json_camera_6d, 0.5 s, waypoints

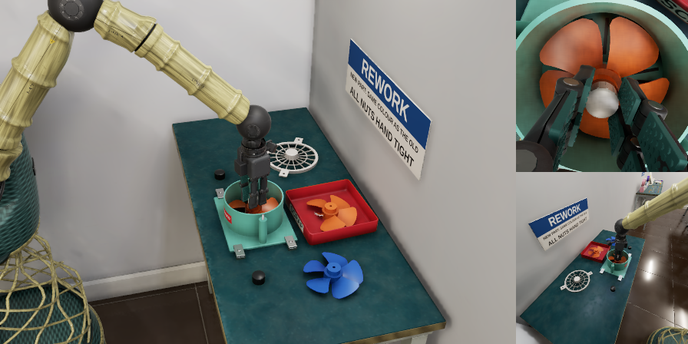R -11 66 1540, 0 81 59, 53 50 -69, 26. Camera 1025, 0 -82 -58
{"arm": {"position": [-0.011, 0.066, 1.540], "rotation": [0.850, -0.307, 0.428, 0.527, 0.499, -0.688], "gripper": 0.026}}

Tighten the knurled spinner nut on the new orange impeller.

{"arm": {"position": [-0.010, 0.066, 1.539], "rotation": [0.850, -0.305, 0.429, 0.526, 0.495, -0.691], "gripper": 0.037}}
